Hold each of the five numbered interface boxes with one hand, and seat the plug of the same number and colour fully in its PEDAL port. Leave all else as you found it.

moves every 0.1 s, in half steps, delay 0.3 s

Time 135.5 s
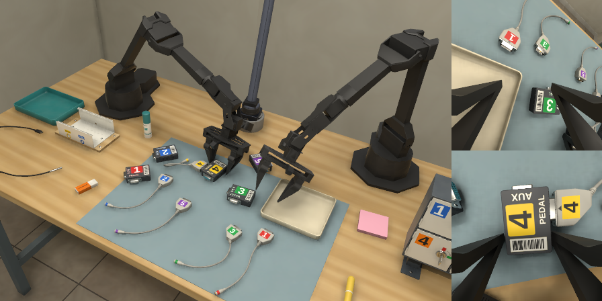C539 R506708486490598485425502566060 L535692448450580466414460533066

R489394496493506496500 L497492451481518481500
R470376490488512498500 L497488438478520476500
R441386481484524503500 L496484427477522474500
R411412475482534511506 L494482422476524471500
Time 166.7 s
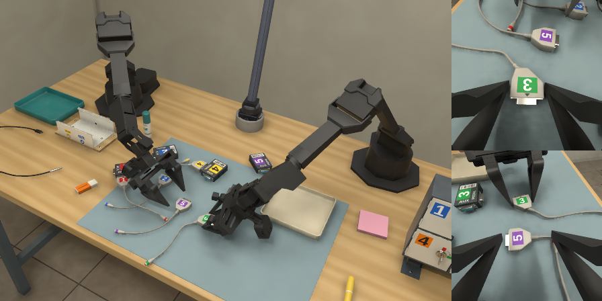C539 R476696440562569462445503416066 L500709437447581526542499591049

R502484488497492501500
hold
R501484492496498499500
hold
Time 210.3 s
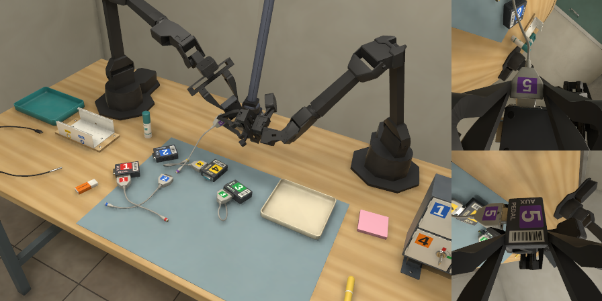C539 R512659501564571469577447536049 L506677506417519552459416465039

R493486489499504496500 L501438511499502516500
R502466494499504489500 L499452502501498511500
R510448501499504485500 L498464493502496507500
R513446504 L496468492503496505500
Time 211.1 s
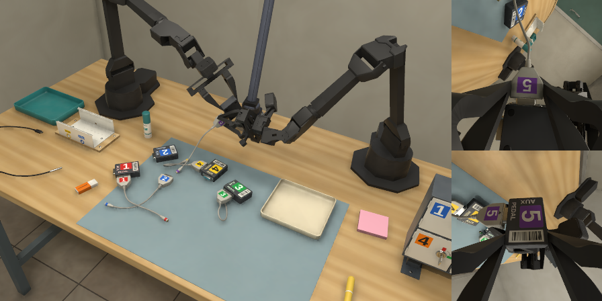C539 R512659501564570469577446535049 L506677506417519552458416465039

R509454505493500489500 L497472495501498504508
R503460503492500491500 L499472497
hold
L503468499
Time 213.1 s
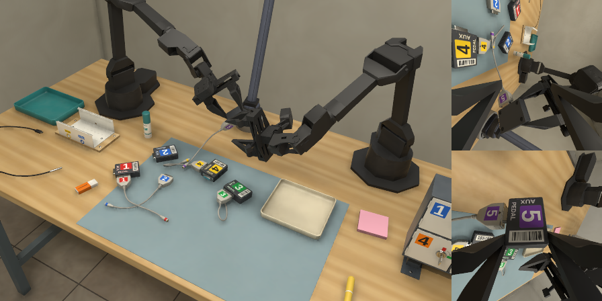C539 R517667501562575477575435490049 L512670480426534558468406514066

R524518491538534487500 L482518433455522515500
R523518489540534488500 L482520433456520513500
R523516489540534488500 L483522431454520512500
R522516490537532489500 L481524431454520512500
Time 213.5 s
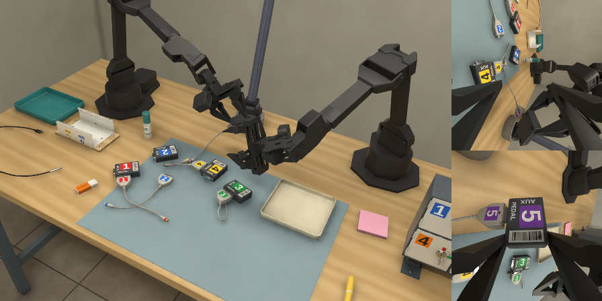C539 R520672500562576482568437463049 L509673471431544557477411540066

R524516491537532489500 L479524430453520514500
R523516493537532489500 L477522429453520514500
R526516492537534489500 L478520432453520514500
R526516492538534487500 L480520432452520512500
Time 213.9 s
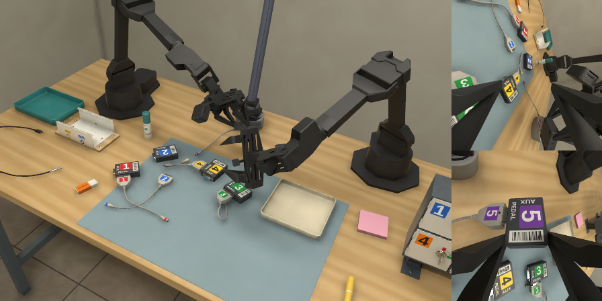C539 R522677500563577488556445438049 L507679461434554553488423563066

R528518490538534487500 L479520434452520512500
R532520487538534487500 L479520434454520512500
R530520485537534489500 L478520432454520512500
R530522485537534489500 L477518429454520512500
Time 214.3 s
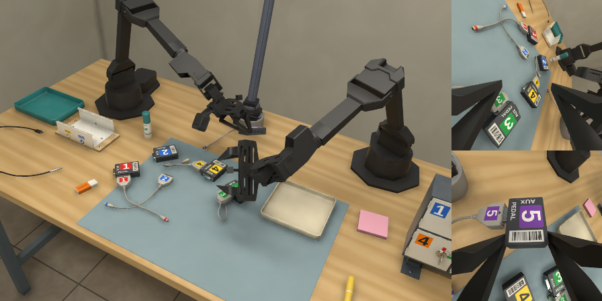C539 R526682499565576493541458419049 L504684451437562546500440580066

R527524488537534489500 L479518430452520512500
R527526490537534489500 L479516430451520514500
R527528490535536488500 L479514430451520514500
R525528487533534490500 L479512430453520514500
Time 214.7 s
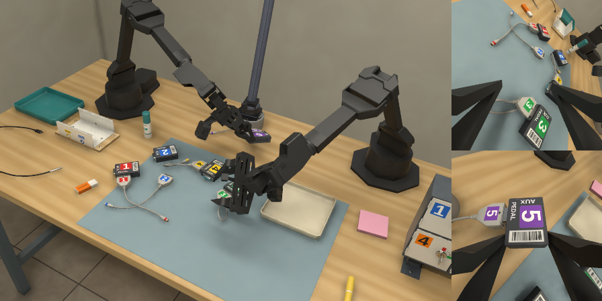C539 R529688499567574497523475406049 L502689442439569538513462591066

R523530489526528492500 L478514432454520512500
R520532492520520492500 L479516434456518511500
R520534492 L480510445463516509500
R517534493506506496500 L483502456472512510500
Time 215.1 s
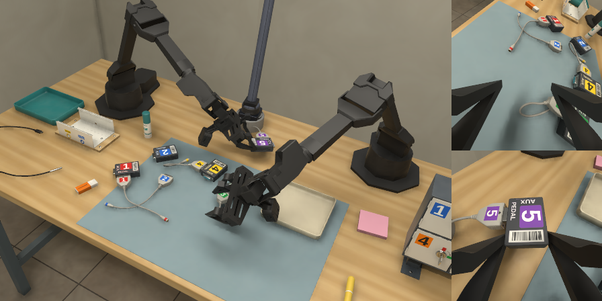C539 R532695498569572500505495400049 L500694433439574528526486595066

R515528494 L487492470481506506500
R516516495499502497511
R516504495
R515496494
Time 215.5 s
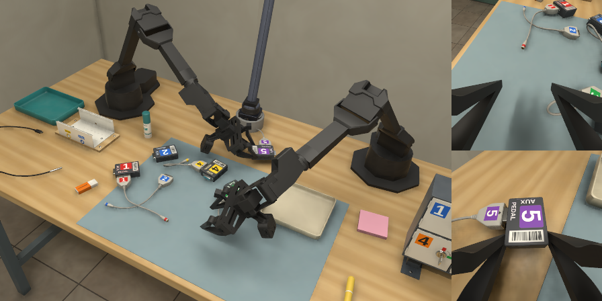C539 R534702498570571501499502400049 L498698426438576520535504593066

L494482492496500505500
hold
hold
hold
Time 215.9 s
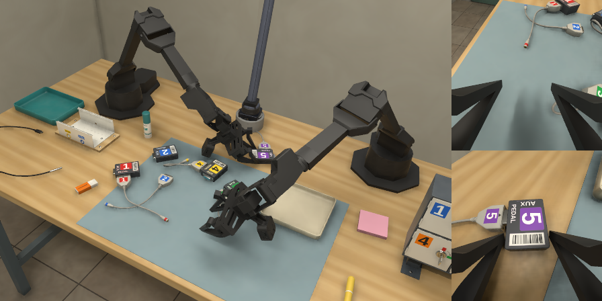C539 R535705498570571501499503400060 L497699425439577518536506593066

hold
hold
hold
R499446497496500494500 L503460505495488509500
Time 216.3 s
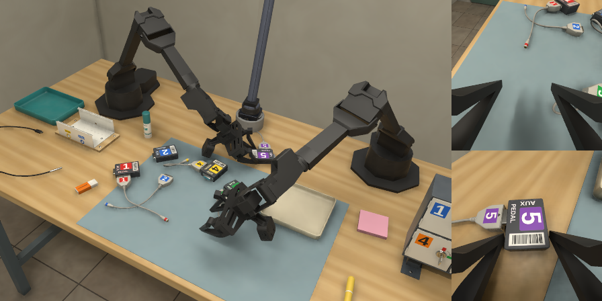C539 R535705498570571501499503400060 L497699424438577518536507593066

R487410500494500492500 L511442518494478511500
R466388501492496493500 L523428533493468515500
R444376496490494492500 L527412538492464516500
R420394495489490494500 L529420535492466516500
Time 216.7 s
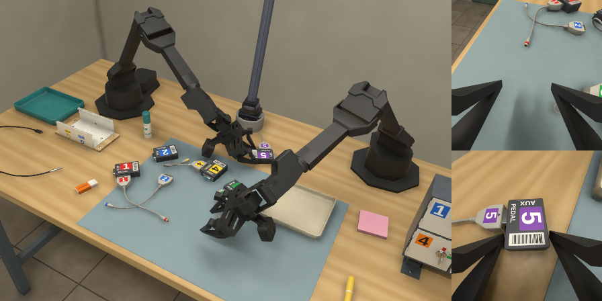C539 R535706498570572501499503400060 L498701425439577517534506594066

R397418494490488497506 L525434527494474513500
R378436494490484499500 L514442515494482511500
R367444494492484499500
R361448494492484499500
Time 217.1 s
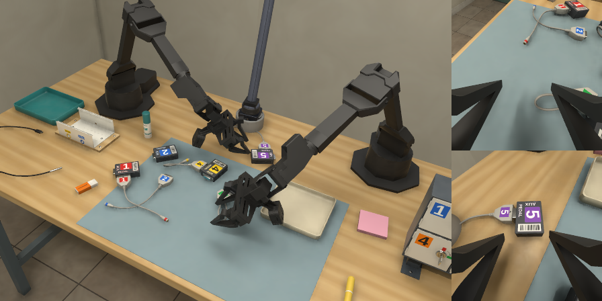C539 R526695499570572503502502400060 L503697430434575505516508598066

R359452494492484499500
R359456494489484501500 L494448498
R359462494489484501500
R360462498489484501500
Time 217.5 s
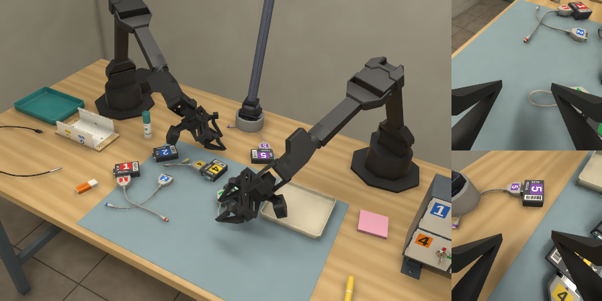C539 R505692498568573508512500401066 L505697432434575501511508599066

R363464501491484501500
R380484505496488501500
R405508507499490502500
R441520506
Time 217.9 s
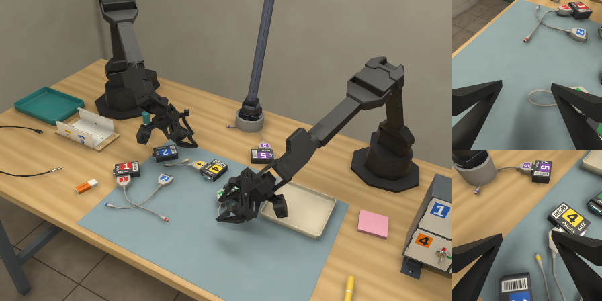C539 R483690498565575513521498402066 L505697432434575501511508599066

R470520503
R489516503
hold
R499506497500502500500
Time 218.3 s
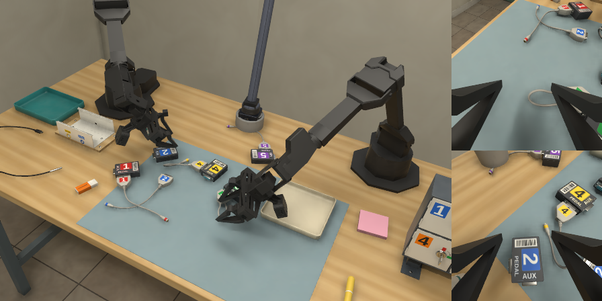C539 R469692499563576516527498404066 L505697432434575501511508599066

hold
R499502497
R503512499
R504526499
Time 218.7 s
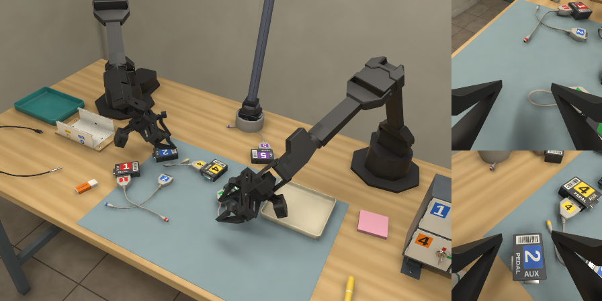C539 R469694499563576517527499404066 L505697432434575501511508599066

R508540502
R509548505
R511548506
R510544503
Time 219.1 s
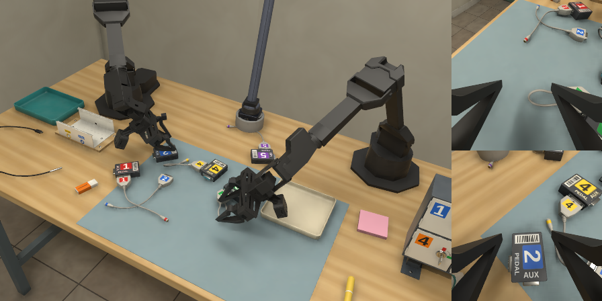C539 R469696499563576516527498404066 L505697432434575501511508599066

R508534502
R506524500
R504514501
hold
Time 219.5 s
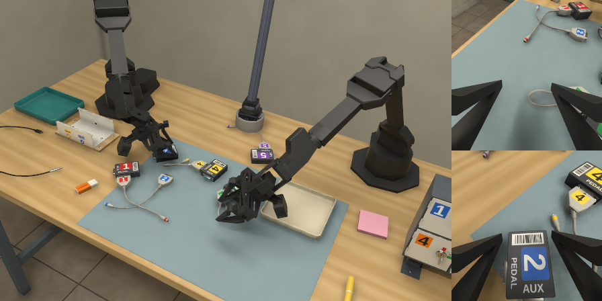C539 R470703500563576516527498404066 L505697432434575501511508599066

hold
R504502501500500500460
R504502501500500500460
R502502501500500500460
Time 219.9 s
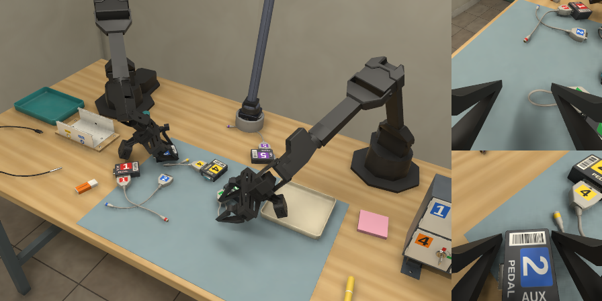C539 R470706500563576516526499404066 L505697432434575501511508599066

R502500501500502500460
R502500501500502500490
R502500501500500500490
R502500501500500500490
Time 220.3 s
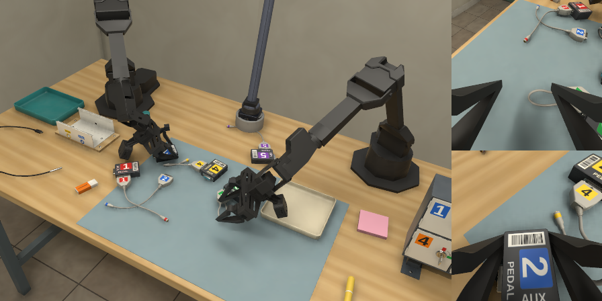C539 R470706500563576516527499404049 L505697432434575501511508599066

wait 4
R504462495494500498500
R506426487490500497500
R509396478
R513384460487502494500
R520414433493508496500
R525452403497514497500
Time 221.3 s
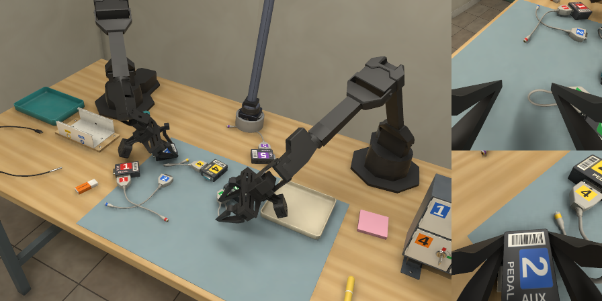C539 R470703500563576517526500403049 L505697432434575501511508599066

R533476374498522499500
R536494358500526500500
R539494349498526499500
R543490344496526499500
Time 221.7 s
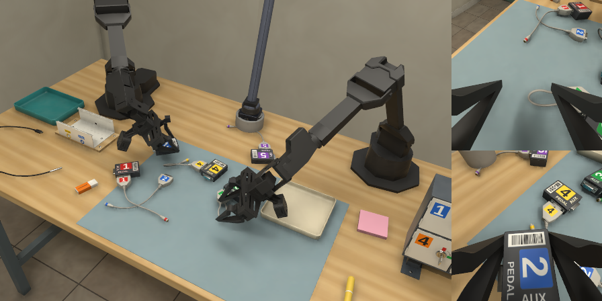C539 R473692490565575512521498402049 L505696432434575501511508599066

R542494345496526499500
R541498349496526499500
R540504353497524497500
R540508359497524497500
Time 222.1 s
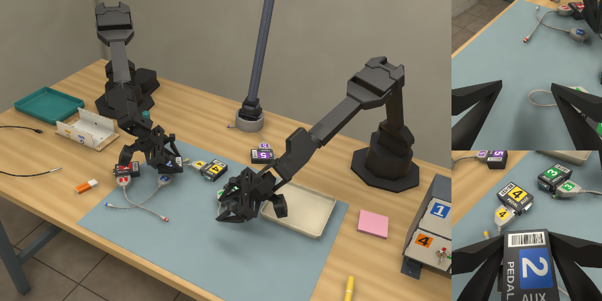C539 R478693468565576503506499400049 L505696432434575501511508599066

R535516379497520497500
R529522406496516499500
R521530442
R516536470498504499500
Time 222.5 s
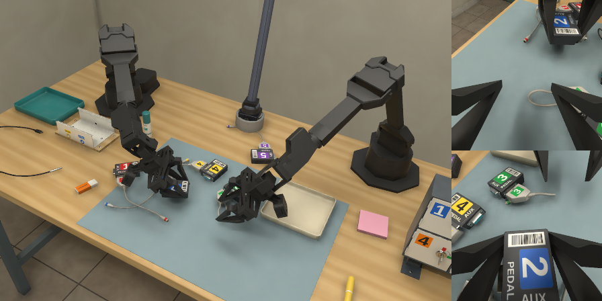C539 R483695445565575494491499400049 L505696432434575501511508599066

R514530483
R512518489497500497511
R509502490
R508494490
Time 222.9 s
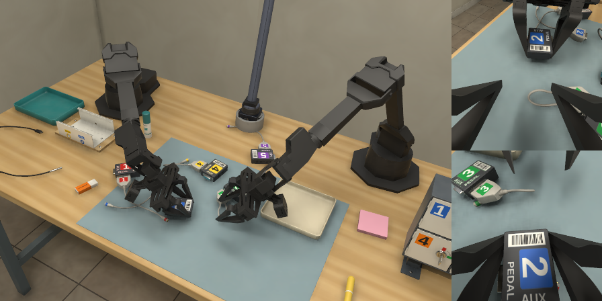C539 R486703437565576491486500401049 L505696432434575501511508599066

hold
hold
hold
hold
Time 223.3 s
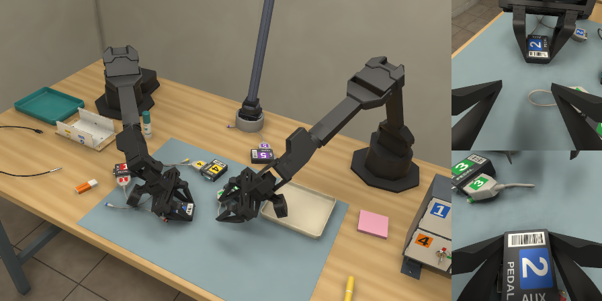C539 R487705437565575491487500401049 L505696432434575501511508599066

hold
R503450497494500498500
R499410497490498499500 L487452500
R487380506487490500500 L460460512498500508500
R479354514483482501500 L428466527498502506500
R467358523480472502500 L396470540
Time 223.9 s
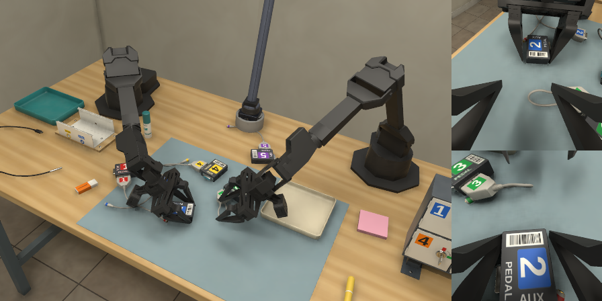C539 R486705436565575491486500401060 L505696432434575501511508599066

R460380533479464506506 L386486547501504503500
R457408541480456508500 L402496537499502504500
R458422543482454509500 L429500523
R465426541482452509500 L456500511498500506500
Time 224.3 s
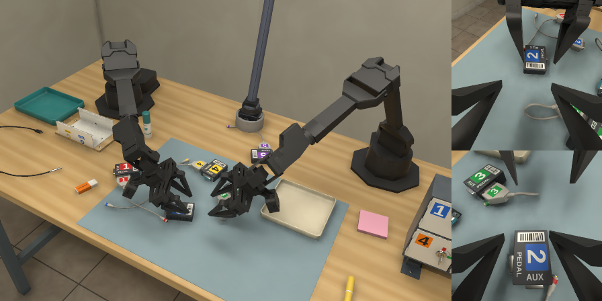C539 R484696439565576495494498400060 L498694435433574501510508599066

R470426541480452508500
R476426541480450508500
R481428540480450508500
R482434542482450509500
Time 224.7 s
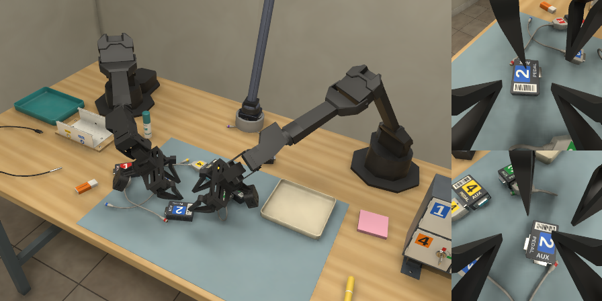C539 R478692446560580507519494402066 L486696440433574502511508599066

R486440544482450509500
R484442543483450507500
R484446543483450507500
R482450542485450508500
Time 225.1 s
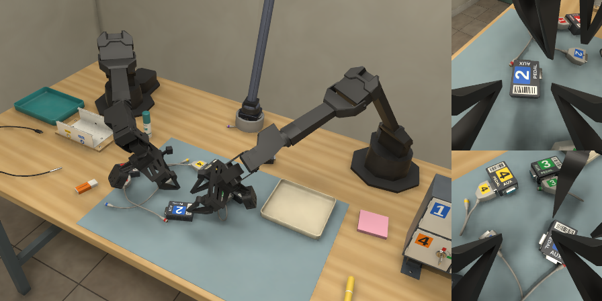C539 R474690454552583519545493411066 L486697440433574502511508599066

R482454541485450508500
R483454539485450508500
R482458536484452505500
R486466531484458505500
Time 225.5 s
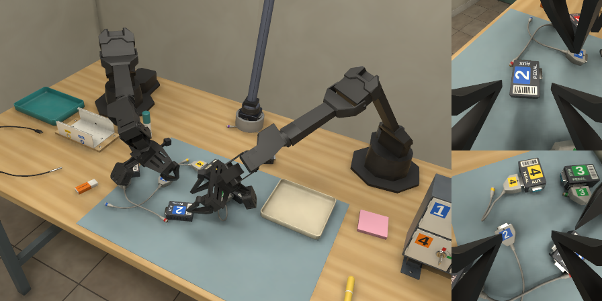C539 R471689460541587529567492426066 L486697440433574502511508599066

R490478524486466504500
R497504516492476504500
R501522509497486501500
R503522503499494502500
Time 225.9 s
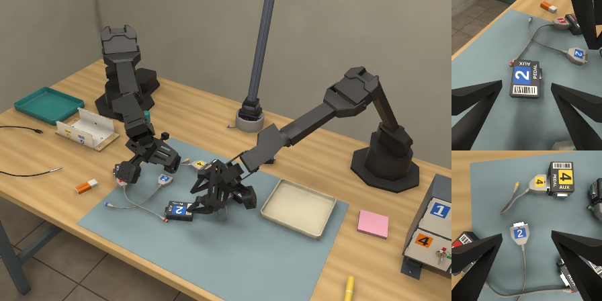C539 R468690466529589535584493447066 L486697440433574502511508599066

hold
hold
hold
R503512503498498499492 L492502499499500504500
